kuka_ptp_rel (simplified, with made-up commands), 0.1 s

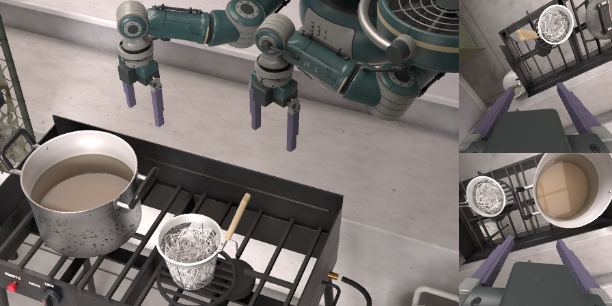R joints 84 -23 67 63 -76 -105 -37, 436 -236 331, 0 0 -100, 0 -100 0, 80. L joints 92 16 -70 86 90 -110 71, 349 52 386, 0 0 -100, 0 -100 0, 80. Torso joints 646. Camera 1159 787 1375, -50 -53 -69, -71 71 -3

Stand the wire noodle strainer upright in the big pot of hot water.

R: PTP_REL {A1 -0.68, A2 0.24, A3 -5.22, A4 -4.54, A5 5.19, A6 -1.73, A7 5.97}
L: PTP_REL {A1 -0.69, A2 3.42, A3 0.36, A4 2.36, A5 0.15, A6 -0.11, A7 -1.15}
